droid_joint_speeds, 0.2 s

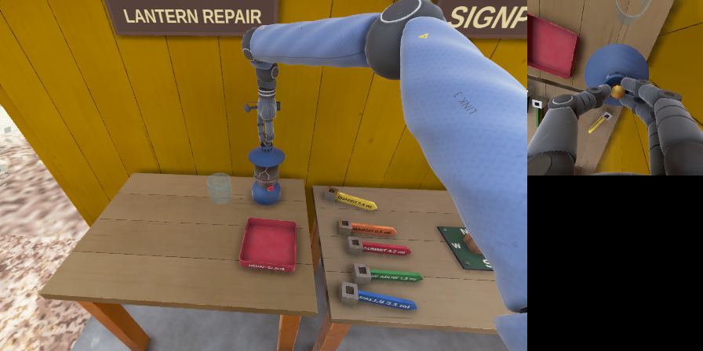R joints 107 -1 -118 53 -77 30 128, 970 62 313, 0 0 -100, 96 27 0, 14, tips 0 -17 175, 15 19 177, -15 19 177. Torso joints 735. Camera 145 4 802, 77 7 -63, 8 -100 0

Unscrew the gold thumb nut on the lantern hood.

[0.13, -0.04, -0.33, 0.10, 0.30, 0.28, -1.86, 1.00, 0.000, 0.000, 0.000, 0.000, 0.000, 0.000, 0.000, 0.000, 0.000, 0.000]
